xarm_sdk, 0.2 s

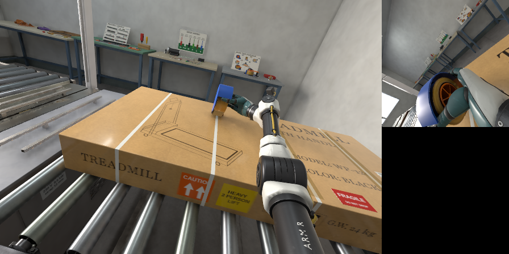R 656 -725 152, 87 50 -3, 49 -87 -9, 96, tips 20 -21 118, 23 113 119, 5 116 119, -12 121 113, -28 112 97. Base. Head -42 16. Camera 207 -68 383, 61 -64 -47, -64 -74 19
arm.set_servo_cartesian([656.2, -725.3, 152.4, -108.4, -84.8, -41.9])
arm.set_gripper_position(850)
arm.move_thumb(19.8, -20.6, 118.5)
arm.move_index(23.2, 113.1, 118.6)
arm.move_middle(5.5, 115.6, 118.5)
arm.move_ring(-11.8, 120.7, 113.3)
arm.move_little(-28.0, 111.6, 97.2)
base.move(0.0, 0.0, 0.0)
head.move(-42.1, 16.0)

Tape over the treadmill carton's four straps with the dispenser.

arm.set_servo_cartesian([654.6, -723.0, 148.0, -105.0, -83.1, -45.4])
arm.move_thumb(20.8, 6.4, 125.5)
arm.move_index(21.3, 94.1, 123.6)
arm.move_middle(4.5, 107.6, 119.5)
arm.move_ring(-12.8, 109.7, 118.3)
arm.move_little(-28.0, 111.6, 97.5)
base.move(-28.5, 33.7, 0.0)
head.move(-42.2, 16.0)
